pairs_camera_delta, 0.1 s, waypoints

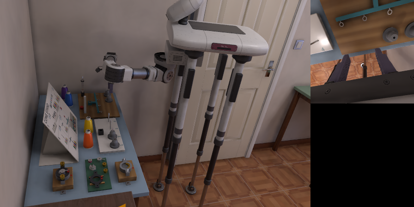R -302 -96 1817, -11 87 48, -28 -49 83, 56. Base. Camera 998, 11 -87 -49

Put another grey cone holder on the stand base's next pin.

position x=-11 y=-23 z=+49 rotation rx=+0.8 ry=+0.2 rz=-0.2 | base forward=+0 left=+0 turn_left=+0.0
